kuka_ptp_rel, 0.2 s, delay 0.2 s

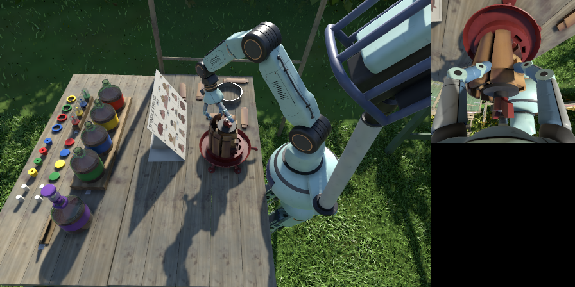R joints 39 33 101 9 63 125, 326 -249 210, -24 29 -93, -96 -20 18, 99, tips 0 -31 147, 24 15 147, -98 57 127. Torso joints 300. Base. Camera 337 651 1165, 0 -61 -79, -100 -3 3

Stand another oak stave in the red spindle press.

GRIP(105.4)
SET_thumb({thumb_x 0.0, thumb_y -4.1, thumb_z -0.7})
SET_index({index_x 4.7, index_y 4.3, index_z 0.8})
